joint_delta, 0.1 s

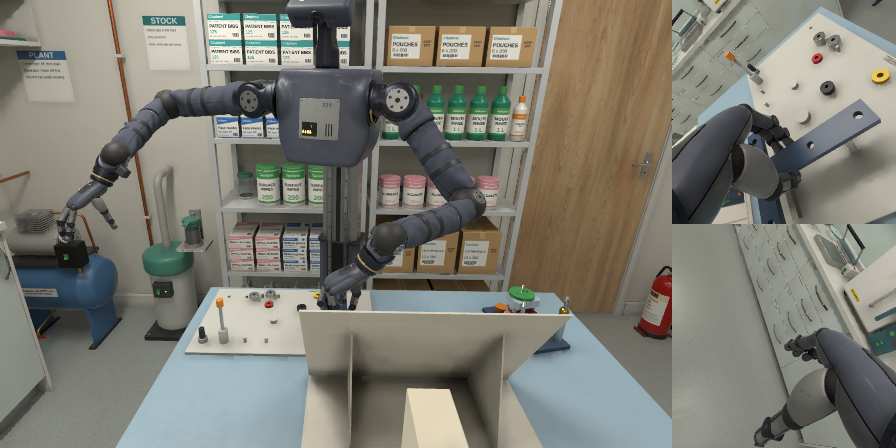R joints -4 87 -18 101 -131 43 -123, 475 -541 185, 0 0 -100, 91 -42 0, 96, tips 15 -12 123, 21 106 124, 4 106 125, -13 107 122, -28 104 102. L joints 17 41 -33 100 69 -64 -46, 450 183 75, 0 0 -100, -32 95 0, 26, tips 15 -26 124, 24 -67 125, 6 -67 125, -10 -42 56, -22 -42 51. Torso joints 920. Base. Camera 1217 436 615, -88 -30 -37, -33 94 1

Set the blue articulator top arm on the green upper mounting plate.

R498503500502499499504500t500500500 L491541528529533488504485t503472490i498514496m500514495r500499500l500500500 B500500500
